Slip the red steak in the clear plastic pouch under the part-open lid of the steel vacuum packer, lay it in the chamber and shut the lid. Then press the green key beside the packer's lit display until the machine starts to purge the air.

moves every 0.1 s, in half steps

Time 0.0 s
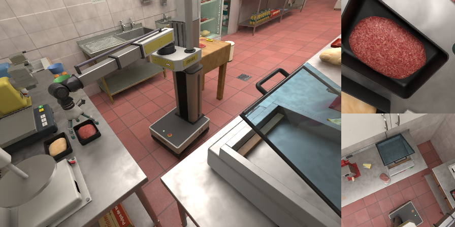C541 R351655413500600500570500428142t500418647i571541647m429541647e368593432

Rt500497499i499499500m498501499
Rt500484491i495497501m486508491
Rt500483491i491495502m485509491
Ri491495502
Ri491495501
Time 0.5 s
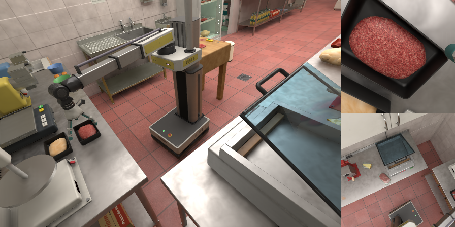C541 R351655413500600500570500428142t500401638i562536649m415549638e368593433

Rt500499499i492496501
Ri493496500
Ri493496500
Ri494496499
Ri494496499
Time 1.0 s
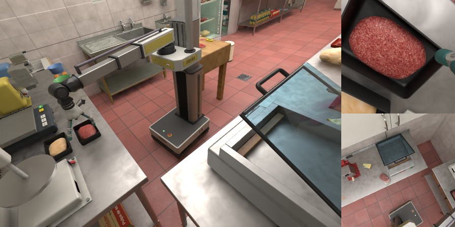C541 R351655413500600500570500428142t500401637i551530648m414550638e368593432

Ri494497499
Ri495497499
Ri497498499
hold
R519500490496498499500
R545500476491496496500
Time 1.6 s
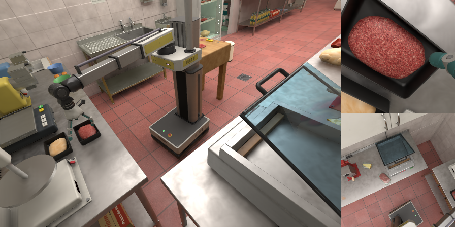C541 R353655412500600499570499428142t500401637i545526647m414550638e369593432

R566498466487496493500
R572498464487496493500
R584496458484494490500
R602494452480492487500
R613490451479492487500
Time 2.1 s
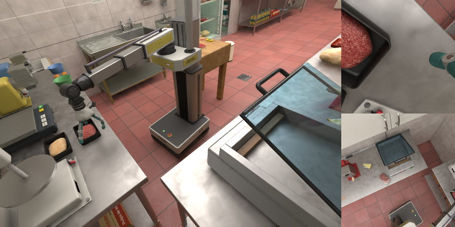C541 R375654401509599486573484433142t500401637i546526647m414550638e384593431

R618488452479492487500
R620486455479492485500
R621482457479492485500
R623480459477494484500
R622476463479494483500
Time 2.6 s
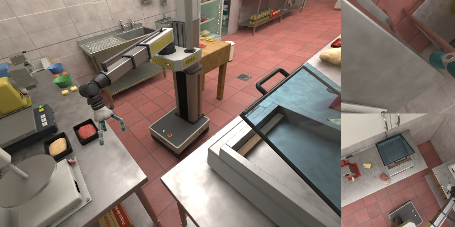C541 R409650389524592468573462444142t500401637i546526647m414550638e406593431

R623474468480494481500
R622472472480494481500
R623470476480494481500
R624468478480494481500
R624466482480494479500
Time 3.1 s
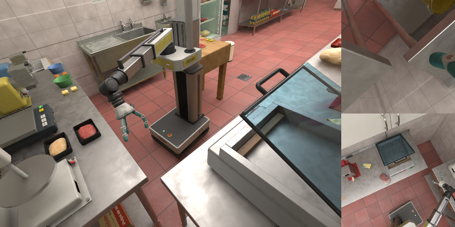C541 R443642382541579455568441457142t500401637i546526647m414550638e427593434

R623462486482496479500
R622460488482496479500
R623456492483496477500
R622456498483496475500
R621454502484496473500
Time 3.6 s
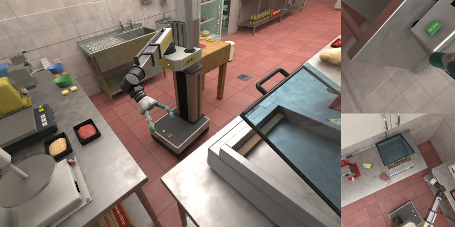C541 R477631380557562446555422469142t500401637i546526647m414550638e448593438

R620450506484496473500
R619448510486498474500
R618446514488498472500
R617444518489498471500
R616444522489498469500
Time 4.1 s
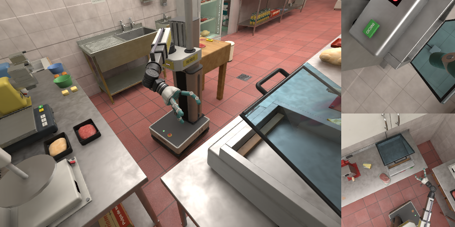C541 R510617383571538441534408480142t500401637i546526647m414550638e469593445

R615442527491498469500
R612442531491500467500
R611440535494500466500
R610440541496500464500
R609440544499500463500
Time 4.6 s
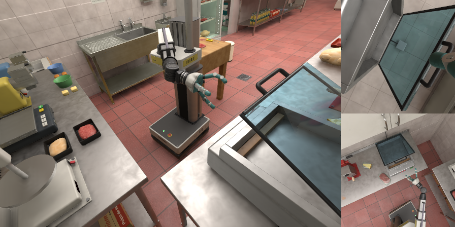C541 R541601392579512439504401485142t500401637i546526647m414550638e491593455

R606440548503500460500
R605442552506500458500
R605444558511500455500
R604448562515500454500
R604458564521500454500
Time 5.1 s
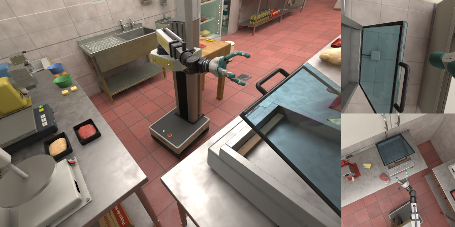C541 R570585408578487438466409477142t500401637i546526647m414550638e515593470

R601468567527500455500
R597478566531498458500
R588490562531496464500
R574498553530496470500
R562504544526496475500
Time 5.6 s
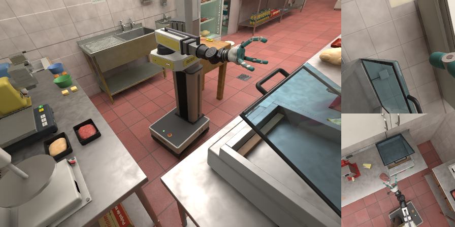C541 R595580425572479434438437453142t500401637i546526647m414550638e537593487

R551506537523496483500
R542508531518496486500
R528506521513496491500
hold
hold
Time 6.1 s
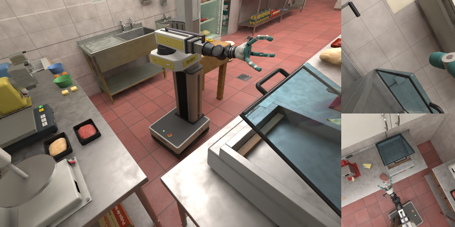C541 R604582432572481433434451443142t500401637i546526647m414550638e544594494

hold
hold
hold
R500504502
R500512502e500512502
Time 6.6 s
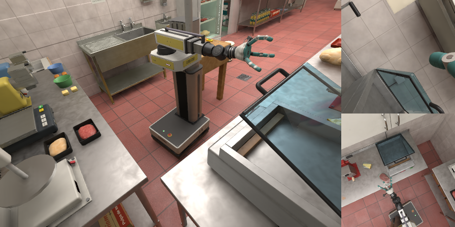C541 R604582432572481433434451443142t500401637i546526647m414550638e544594494

R500524500e500522500
R500532500e500532500
R500540500e500538500
R500548500e500542500
R500556500e500544500
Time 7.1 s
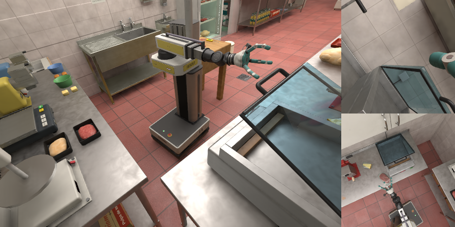C541 R604593432572482433434451443142t500401637i546526647m414550638e544603494

R500556500e500544502
R500552500e500544500
R500550500e500544500
R500550500e500544500
R500550500e500544500
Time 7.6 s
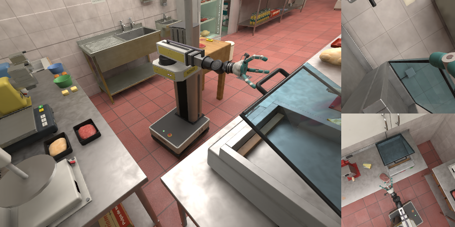C541 R604606432572483433435451442142t500401637i546526647m414550638e544615494

R500550500e500544500
R500550500e500544500
R498548500e500544500
R498548500e500544500
R500548502e500544502
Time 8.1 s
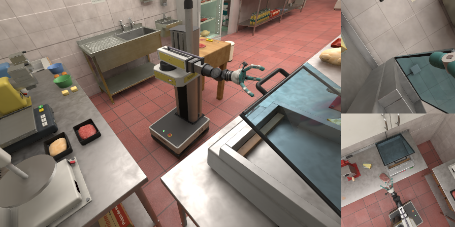C541 R604618432572483433435451443142t500401637i546526647m414550638e544628494

R500548502e500544502
R500552500e500544500
R500550500e500544500
R500550500e500544500
R500548500e500544500
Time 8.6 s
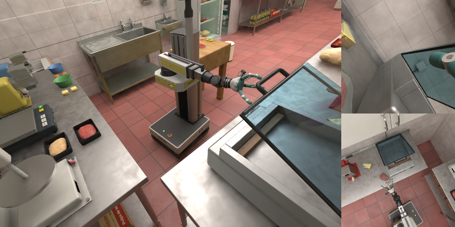C541 R604631432572483433435451442142t500401637i546526647m414550638e544640494

R500550500e500544500
R500550500e500544500
R500548500e500544500
R500548500e500544500
R500542500e500544500
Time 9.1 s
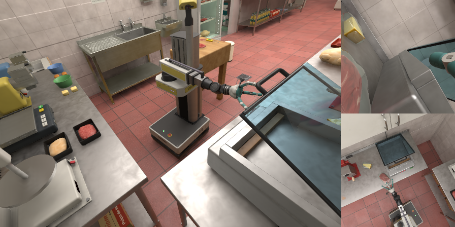C541 R604643432572482433434451443142t500401637i546526647m414550638e544653494

R500534500e500542500
R500524500e500528500
R500512500e500514500
hold
hold
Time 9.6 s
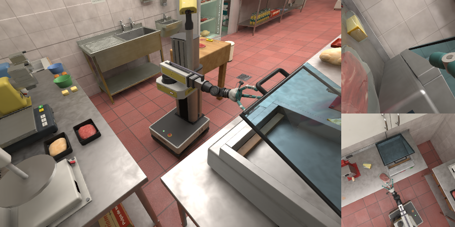C541 R604648432572481433434451443142t500401637i546526647m414550638e544659494

R505512487505500505500
R510526474508500510500
R513534470512498511500
R510538474513498513500
R506536483513500513500
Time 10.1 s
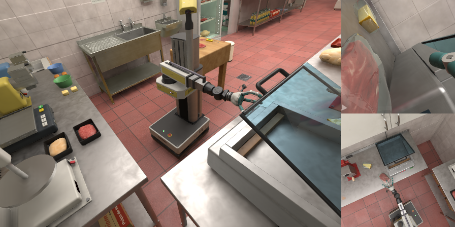C541 R607656426574494433439450438142t500401637i546526647m414550638e546659488

R504532491512500511500
R502526499508500508500
R500518498507500506500
R500510500503500503500
hold
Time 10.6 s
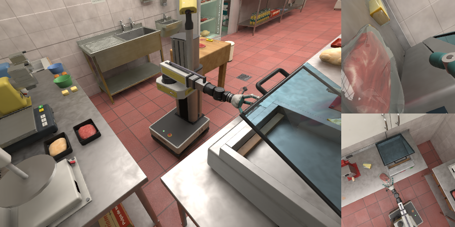C541 R607661425574502432442450435142t500401637i546526647m414550638e547659487

hold
hold
R500502500t500520510i497499500m518490509
R500504500501500502500t500524510i496498500m521488509
R500506500t500524507m521488507
R500506502501500502500t500514501i496498499m514491502
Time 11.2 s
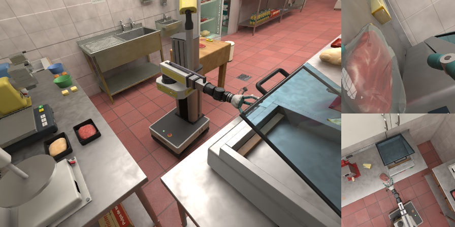C541 R607662425574504433443450435119t500423647i543525647m433539646e547659487

R498506501501500502500t500502500i496498499m511493500
R498504500t500497500i499499499m501499500
Rt500502502i495497500m505496502
Rt500508503i490494499m510492504
R500502500500500500500t500511503i486492498m514489503
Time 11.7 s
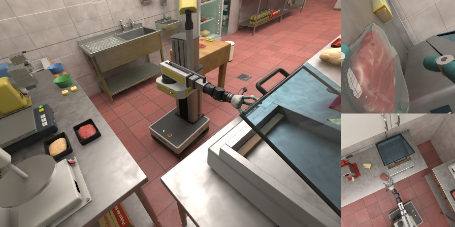C541 R607662425574505432443450434108t500427648i537521646m439537647e547659487

hold
Rt500516500i489493497m519485500
R499500504m518484500
R488500516i495497499m518483500
R474500531m517481501
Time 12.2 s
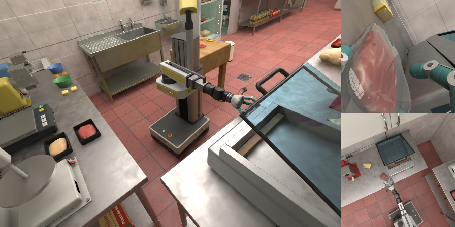C541 R606663426574505432443450434094t500429647i522512643m442538646e546659489

R461500544500502500500
R455500549
R455498551498502501500
R457500549m516480501
R463500543500502500500
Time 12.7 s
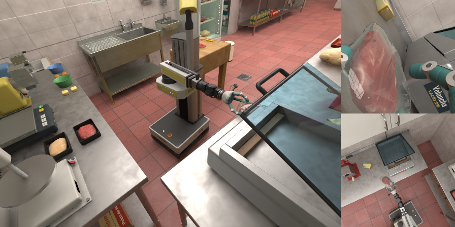C541 R595663439572505431442450435093t500429646i521512643m442538646e535659502

R469500536
R477500527
R483500519
R491500510
hold
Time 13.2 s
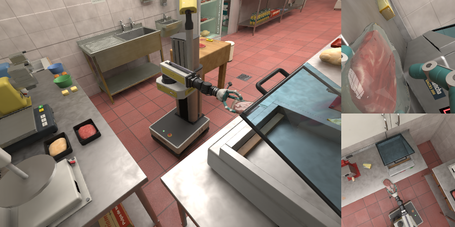C541 R589663445572505431442451436094t500429646i521512643m441537646e530659508

Rt501514502m516480501
hold
R500500500t500501501i506504502m502499502
Rt500502502m499501501
Rt500505502i507504502m500500501
Rt500505503i507504502m499499501
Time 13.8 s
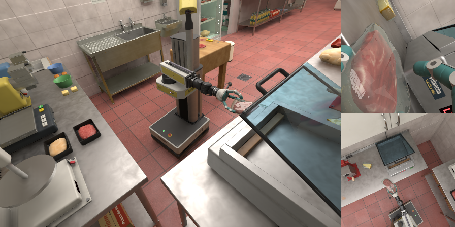C541 R589663445572505431442450436100t500430648i527516645m439540647e530659508

Rt500503502i507504502m498498501
Rt500501502i507504502m497497501
Rt500496499i507504501m495497500
Rt500490497i507504501m493498499
Ri507504500m495503498
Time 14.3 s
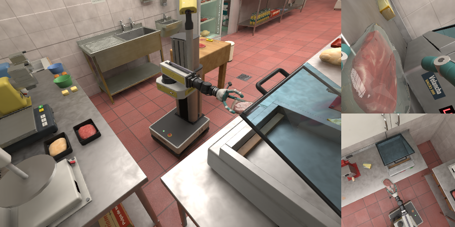C541 R589663445572505431442450436115t500424647i537522647m433538647e530659508

Rt500493498i506504500m496506498
Rt500497499i506503500m498504499
Rt500498500i506503500m498500500
Ri505503499m498499500
R500502500t500494498i504502499m495501499
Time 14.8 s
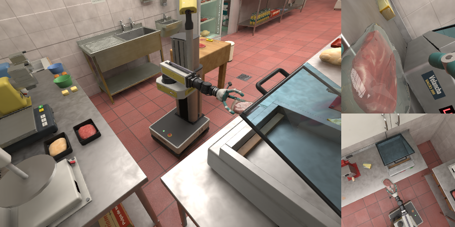C541 R589663445572505431442450436128t500418646i545526647m429542645e530659508

R500514500505500505500t500493497
R502530500510500511500t500495498
R511536496513500513500
R520536493513500513500
R521528489510500509500
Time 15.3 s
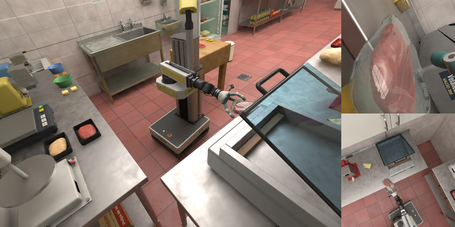C541 R592671444571518432447451431136t500412644i547527646m425544644e532659507

R517518490507500506500
R509508496
R504502499
R500500500
hold
Rt500508502i490495500m506496502
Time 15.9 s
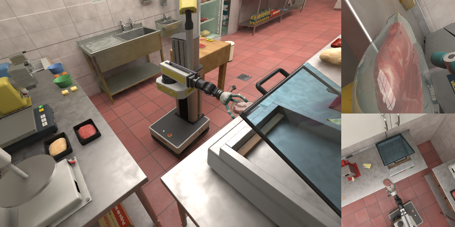C541 R593672443570521432448451430136t500412644i547527646m425544644e535659505

Rt500517506i486492502m510494504
Rt500530509i487493502m520488507
Rt500531507i487493501m521488506
Rt500527503i486492499m521488504
Rt500517500i486492498m521488502
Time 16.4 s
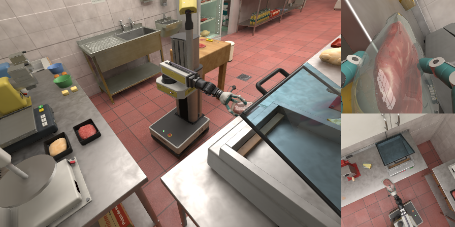C541 R593672443570521432447451430079t500451653i531518649m449529652e535659505

Rt500513498i485491497m521488500
R502502500500500500500t500512497i485491497m521488499
Rt500514495m521489497
Rt500517494m521490496
Rt500521493m521491495
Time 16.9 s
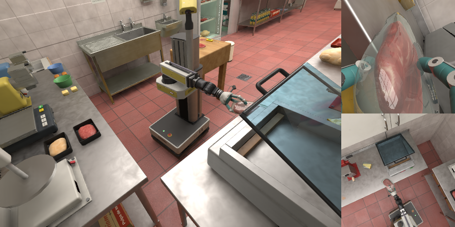C541 R593672443570521432447451431059t500462649i532518650m467519651e535659505

R500502500t500526491m521491494
Rt500529489m521491494
Rt500531487m520492494
R500498500
R500490500e500486500
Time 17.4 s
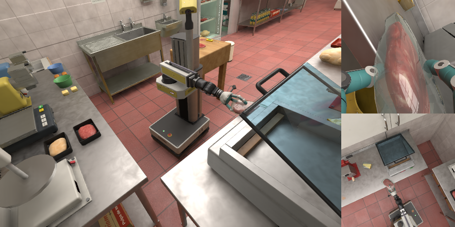C541 R593671443570521432447451431047t500477645i533528650m477515649e535659505

R500480500e500476500
R498468500e500466500
R498458500e500460500
R500448502e500456502
R500440502e499456504
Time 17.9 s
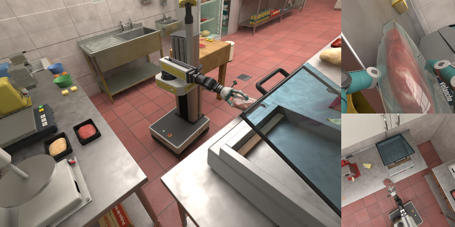C541 R594662443570521432447451430044t500479644i534529651m480514647e535650505

R500442502e500456502
R498444500e500456502
R500446500e500456502
R500446502e500456502
R500448502e500456502
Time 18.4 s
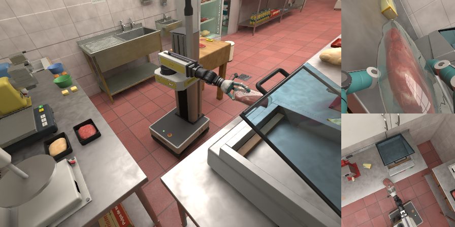C541 R593648443570520432447451431044t500479644i534529651m480514647e535637505

R500448502e500456502
R500448500e500456500
R500448500e500456502
R500444502e500456502
R500444502500500502500e500456502
